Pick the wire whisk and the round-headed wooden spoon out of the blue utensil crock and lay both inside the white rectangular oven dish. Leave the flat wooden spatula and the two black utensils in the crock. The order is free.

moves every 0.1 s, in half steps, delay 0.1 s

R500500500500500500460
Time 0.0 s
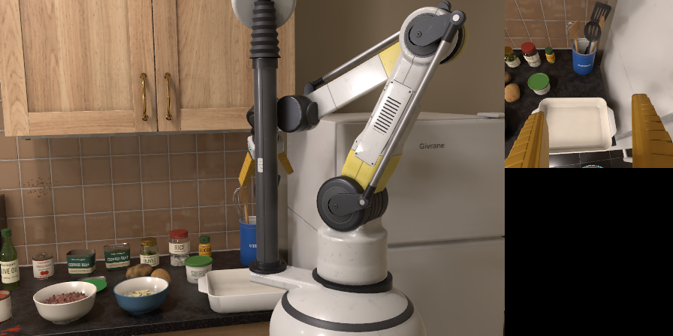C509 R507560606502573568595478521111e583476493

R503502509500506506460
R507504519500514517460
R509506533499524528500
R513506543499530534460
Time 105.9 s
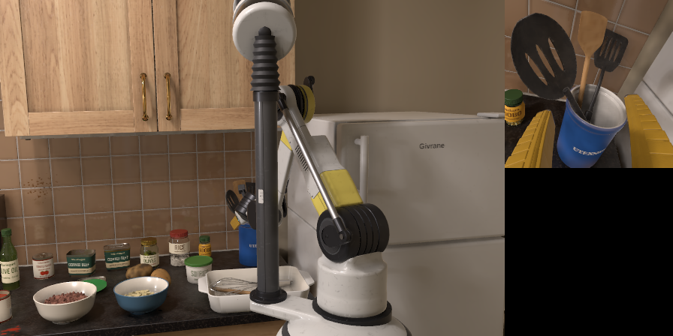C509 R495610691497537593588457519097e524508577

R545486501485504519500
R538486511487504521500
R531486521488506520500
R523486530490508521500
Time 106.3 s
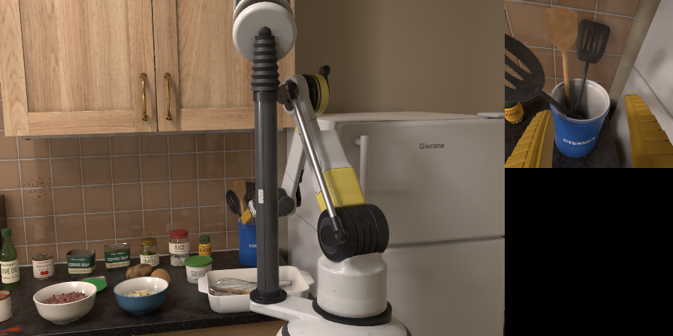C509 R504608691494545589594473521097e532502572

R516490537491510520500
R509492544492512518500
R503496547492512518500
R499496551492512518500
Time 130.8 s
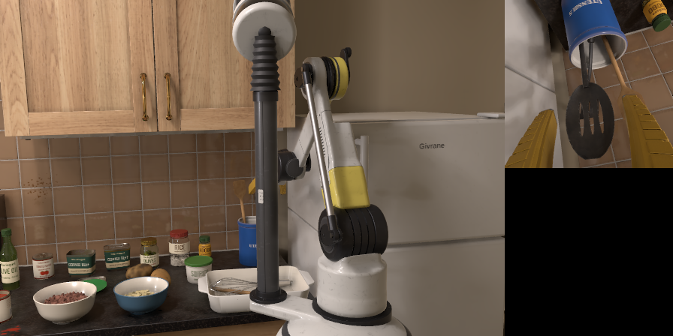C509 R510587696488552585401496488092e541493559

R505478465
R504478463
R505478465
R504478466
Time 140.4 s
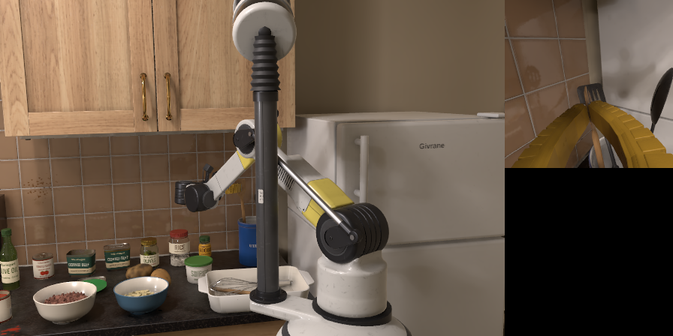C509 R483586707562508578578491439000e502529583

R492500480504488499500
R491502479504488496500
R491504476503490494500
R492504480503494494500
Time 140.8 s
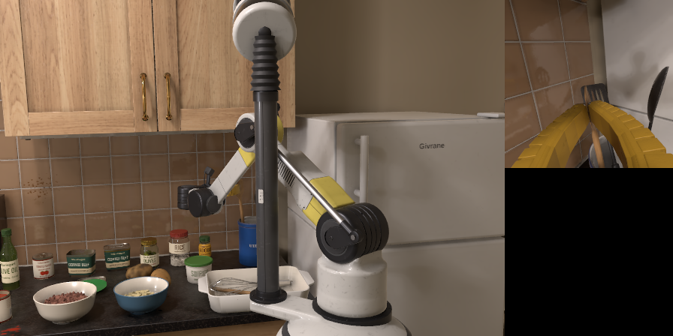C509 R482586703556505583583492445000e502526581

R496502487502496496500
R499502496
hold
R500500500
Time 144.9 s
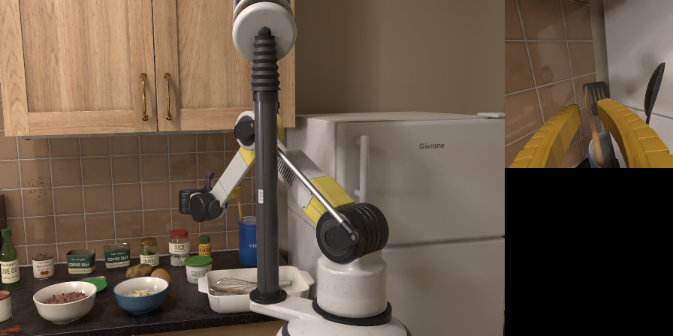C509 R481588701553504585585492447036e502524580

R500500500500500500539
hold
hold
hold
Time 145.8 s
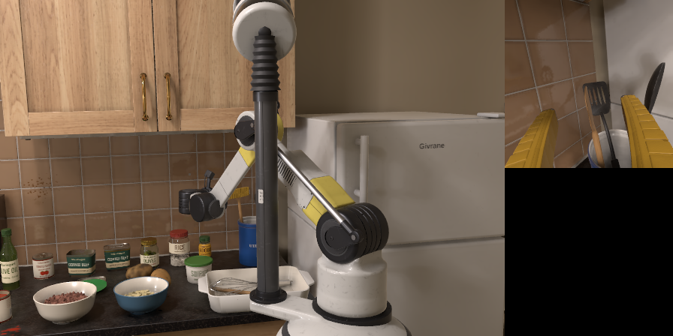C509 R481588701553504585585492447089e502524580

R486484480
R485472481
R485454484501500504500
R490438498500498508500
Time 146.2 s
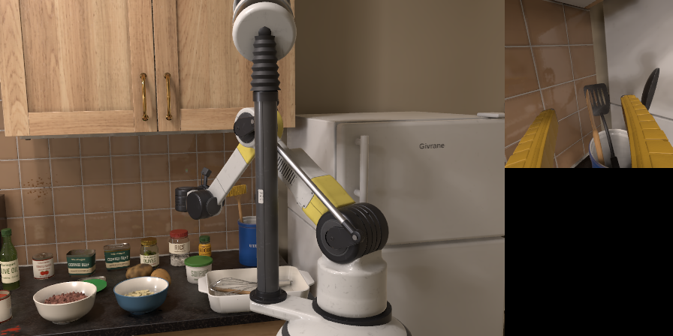C509 R478584697553504585585492448089e502522577

R502430520498498510500
R516430543497496508500
R524440557500494506500
R531460564500492503500
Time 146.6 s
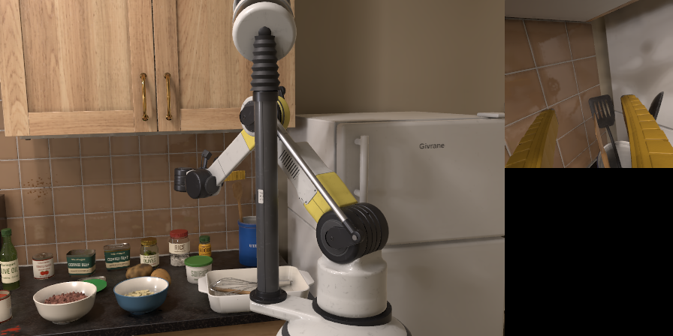C509 R479570701551509585586497449089e507514573

R539480570497490500500
R546500572491488503500
R551518568486486505500
R545526556486484505500
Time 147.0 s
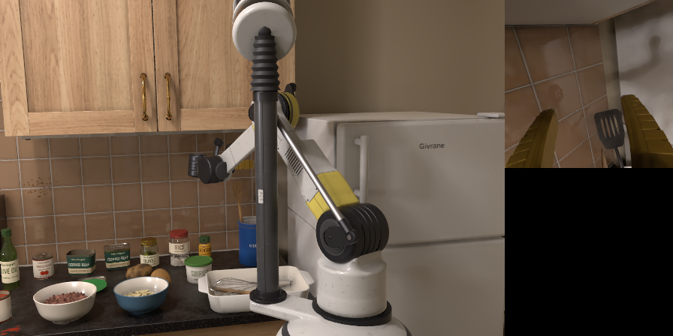C509 R486565715546513588589497454089e513513576

R540528548487484504500
R532528539489486503500
R528526529490488504500
R523524522489490505500
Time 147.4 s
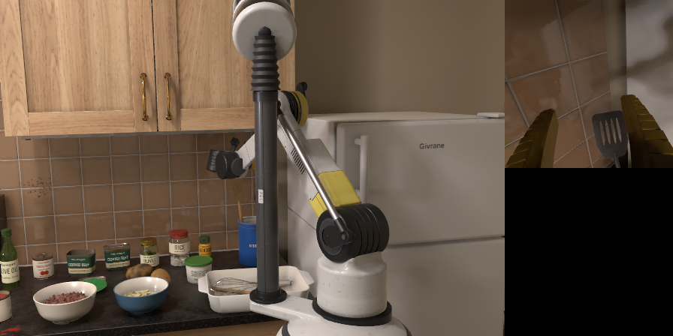C509 R496571726536523590593496464089e520512580

R522524518487492507500
R522526518486494508500
R519526515486494508500
R518524513486494508500
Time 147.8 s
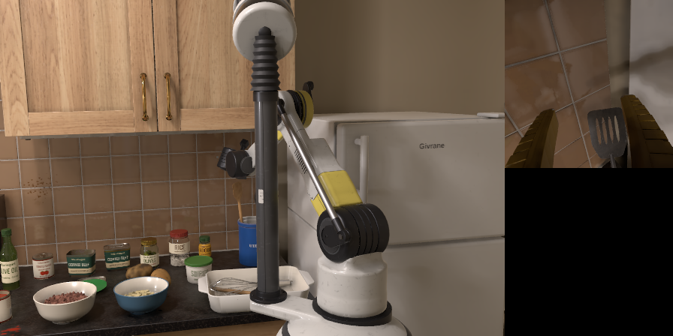C509 R500576729531531590595497468089e523512581

R515520510487496507500
R514516509489496505500
R512516510491496505500
R514518509491496505500
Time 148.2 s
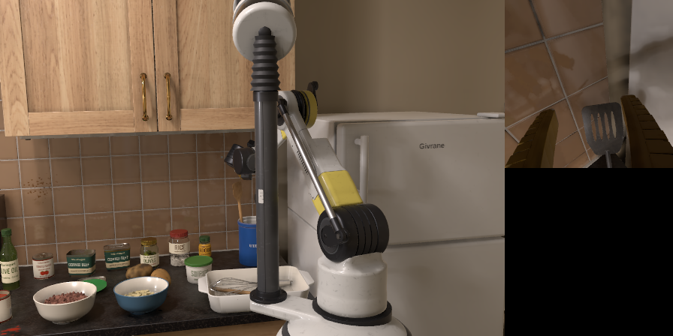C509 R503580732527541587596499471089e526512582

R514518509491496505500
R512518510491496505500
R511516509493496504500
R510514507494496503500
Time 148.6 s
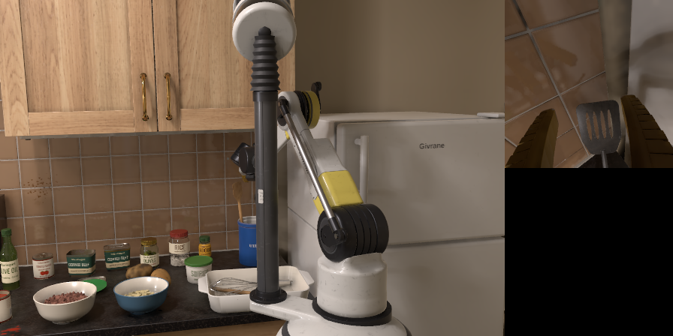C509 R506584733522547586597501474089e528513584

R508512506496496504500
R506508506
hold
hold
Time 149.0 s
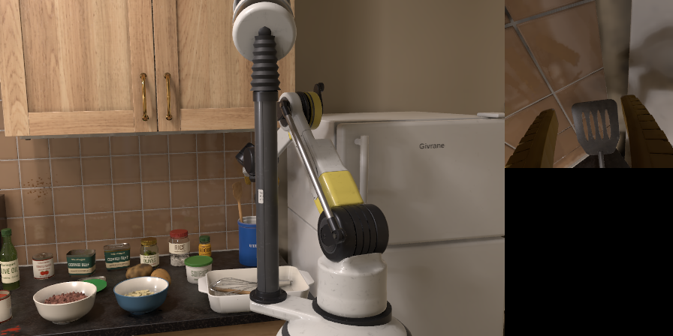C509 R508586735519550585597503476089e529513585

hold
hold
R501508501497500500497
R504516502494502500500
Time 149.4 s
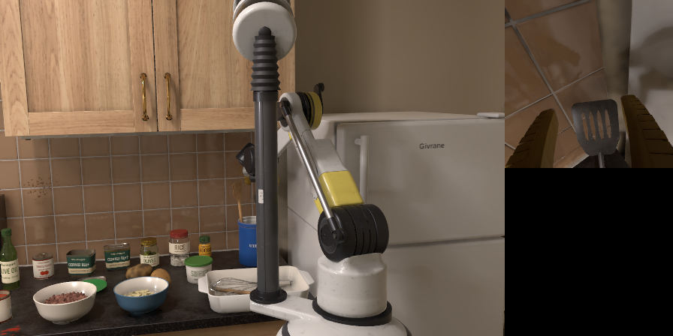C509 R508587735519550584597503476089e529513585

R507520504493504501500
R508518506493504501500
R507516504493504504500
R507514504493504504500
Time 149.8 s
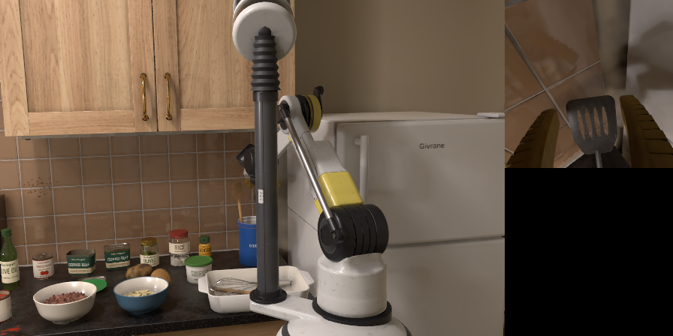C509 R509590736521554582596502474086e529515587

R504514504493500501500
R501516501493498498500
R500518503493498498500
R499516501492498500500
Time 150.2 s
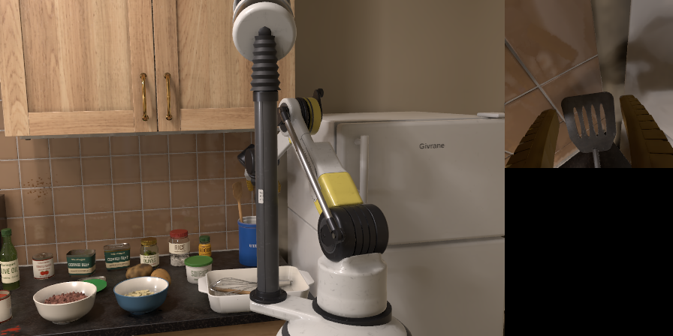C509 R510594736521558579596502474086e529517588

R499514501493498504500
R499510501494500506500
R501508501496500507500
R500508503496500507500
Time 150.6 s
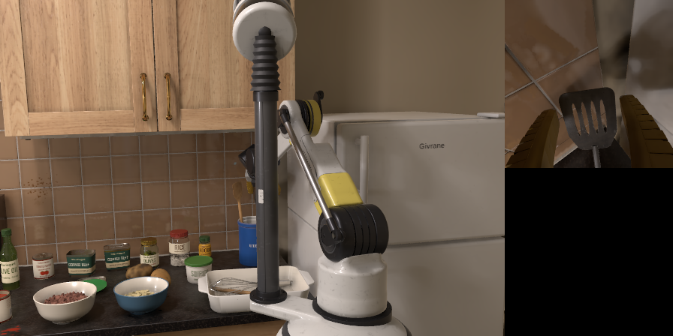C509 R509596737519562576597503474086e529518590

R501508501496500507500
R501508501496500504500
hold
hold
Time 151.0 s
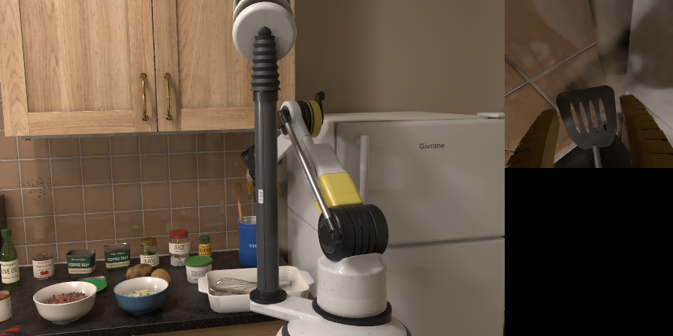C509 R510598737516565574596506474086e530519591

hold
R500500500500500500484
hold
hold
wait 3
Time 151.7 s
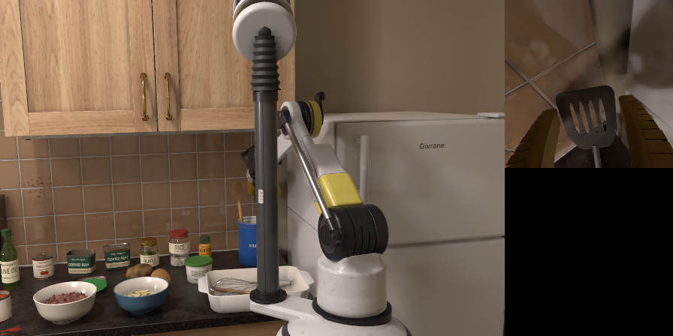C509 R510598737516565574596506474077e530519591

hold
hold
R499496501
R500494503
R500490500503500500500
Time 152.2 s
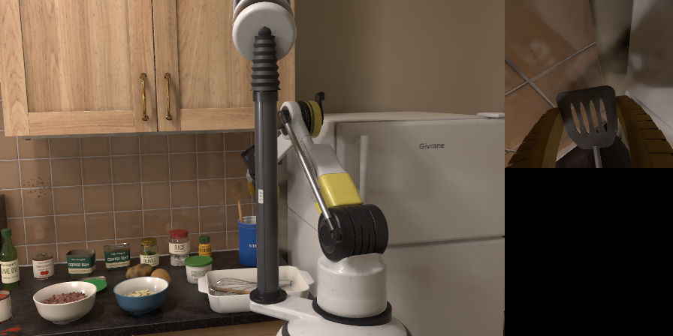C509 R510598737516565574596506474074e530519591

R500488500504500499500
R500488500506500497500
R500492500504500499500
R500496500
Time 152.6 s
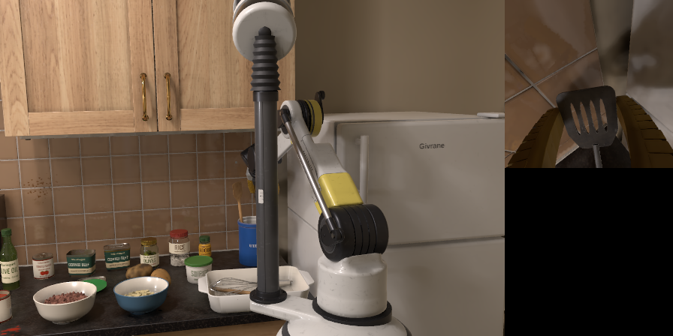C509 R510596738517563576596506474074e530518590

hold
hold
R500496500501500499500
R501494501504500499500
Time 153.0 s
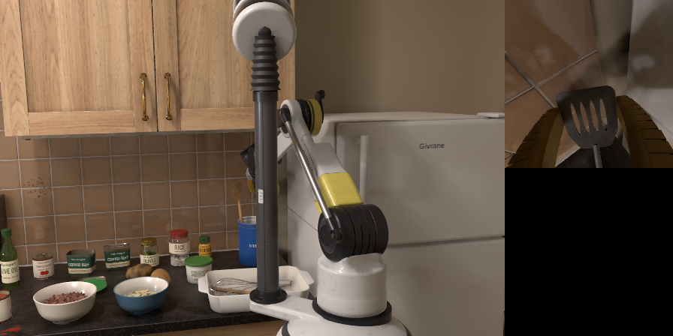C509 R510595738517562576596506474074e530518590

R500492500506500497500
R500490500506500497500
R499490499506500497500
R499490499507500499500
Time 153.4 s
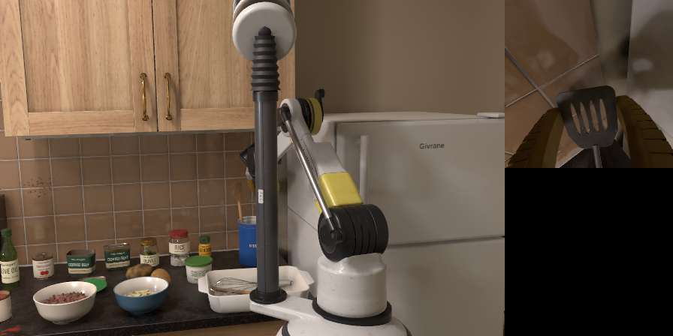C509 R510593738518559579597505474074e530517589

R499490499507500499500
R499490499506500497500
R500490497506500497500
R499488496506500497500
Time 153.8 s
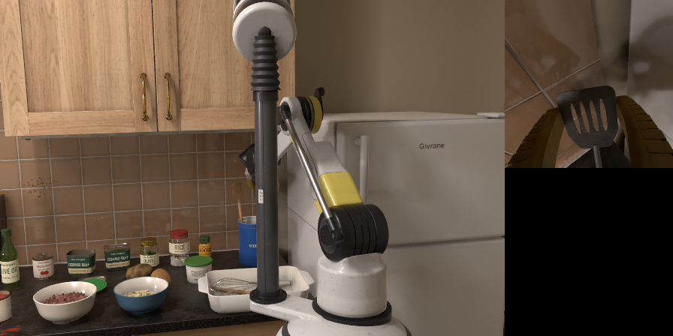C509 R509591737519555582597505475074e530516588

R499486493506500497500
R499486493506500497500
R499486493
R497488494504500499500
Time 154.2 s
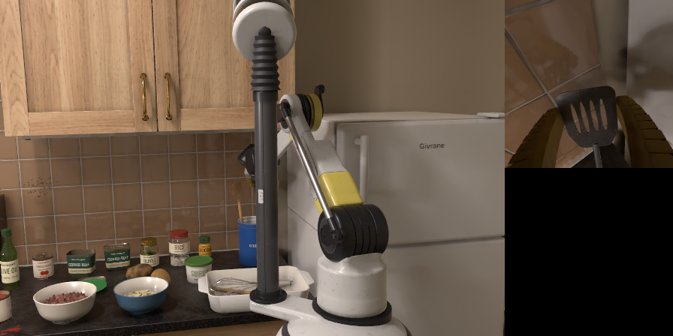C509 R509588736519551584597504475074e529514586

R497492494
hold
R500500500
hold
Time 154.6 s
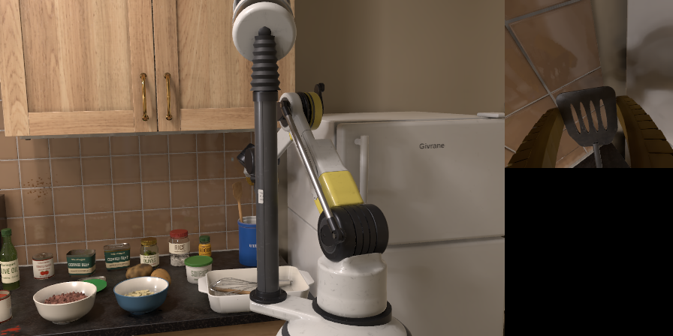C509 R509587735520550585597504475074e529513585

hold
hold
R497500500500498500500
R494500500499496499500
R493498498497494500500
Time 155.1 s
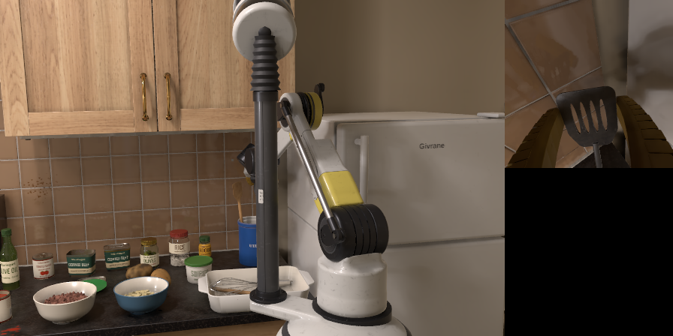C509 R508587735519550585597504476074e529513585

R492498500499494501500
R492498500499492501500
R492498500499492499500
R493498498499492499500
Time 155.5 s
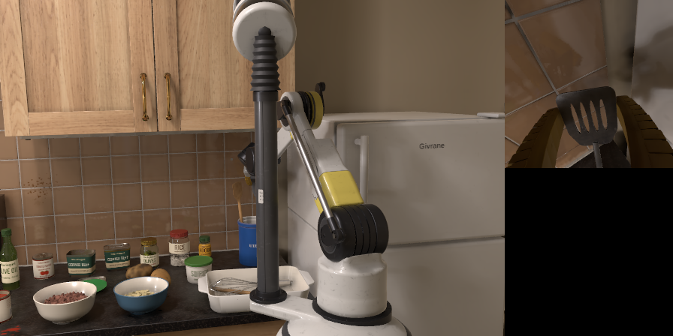C509 R506587735514551585598503481074e530513585

R493498498499494501500
R493500498499494501500
R492498500499492499500
R492498500499492499500
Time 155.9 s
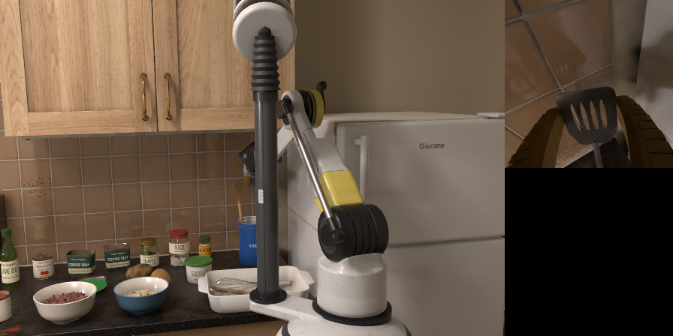C509 R505587735511552585599503485074e530512584

R492498497499494501500
R492498497499494501500
R492498497499494501500
R493498498499492499500
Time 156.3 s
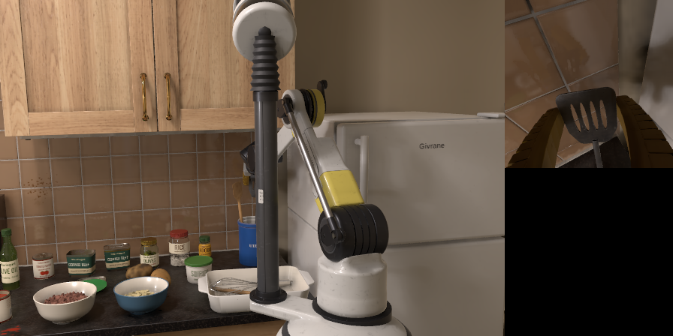C509 R503586734507553585599503490074e531511584

R493498498500492500500
R493496498500492500500
R493496498499494501500
R493498498497494500500
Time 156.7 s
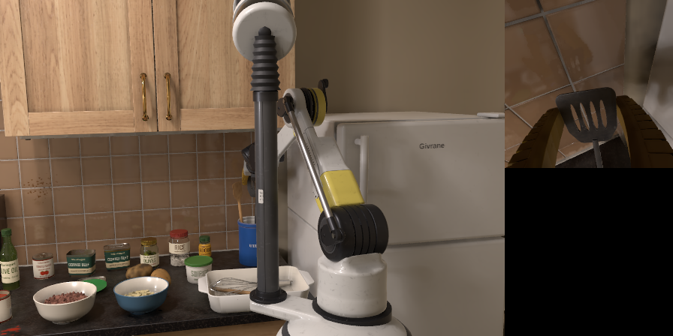C509 R502586734502553585600503496074e532511583

R494498497500494500500
R496498498500496500500
hold
R500500500
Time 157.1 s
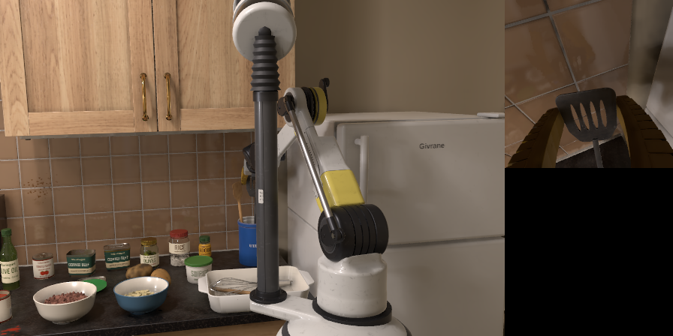C509 R501585734500553585600503499074e532510583

hold
hold
R499500499
R496500498499498499500
R494498497499496499500
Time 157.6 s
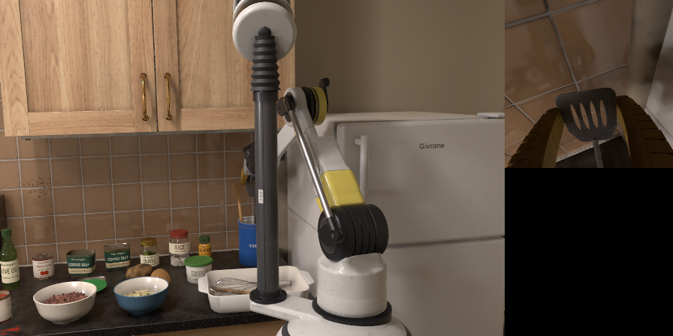C509 R501586734500553585600503499074e532510583

R494498497499496499500
R496498498500496500500
R496500498497496500500
R499502496
